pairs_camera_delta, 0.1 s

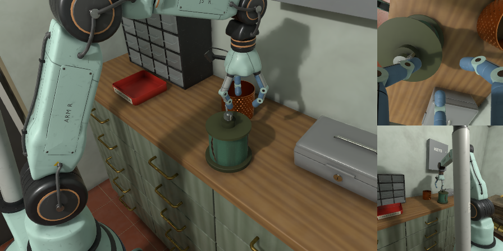R 143 -72 834, 7 79 61, 83 -39 40, 62, tips 0 -39 147, 35 20 146, -34 20 147. Base. Camera 638, -8 -78 -62

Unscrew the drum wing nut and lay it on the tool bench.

position x=-24 y=+10 z=-10 rotation rx=+1.2 ry=+5.0 rz=+4.0 grip=-1 thumb thumb_x=+0 thumb_y=+0 thumb_z=-1 index index_x=+0 index_y=+0 index_z=+0 middle middle_x=+1 middle_y=+0 middle_z=+0 | base forward=+0 left=+0 turn_left=+0.0
